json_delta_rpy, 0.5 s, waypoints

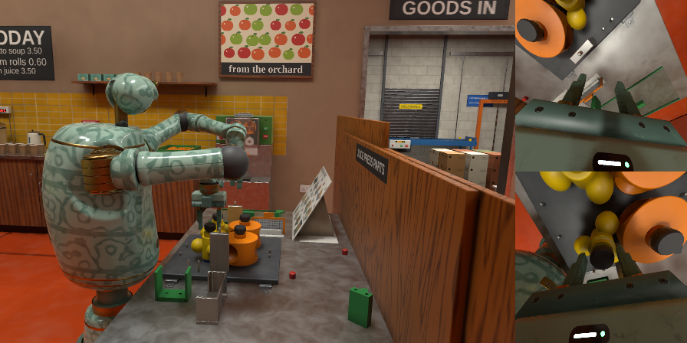R 321 33 1013, 1 0 -100, 96 -27 1, 53. L 443 304 1101, 0 0 -100, -34 94 0, 53. Base. Camera 266 -1201 1418, 17 97 -17, 98 -17 2

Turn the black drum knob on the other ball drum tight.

{"right": {"position": {"x": 0.9, "y": -0.6, "z": 0.8}, "rotation": {"roll": -0.6, "pitch": 0.5, "yaw": 62.4}}, "left": {"position": {"x": 0.2, "y": -0.2, "z": -0.1}}}
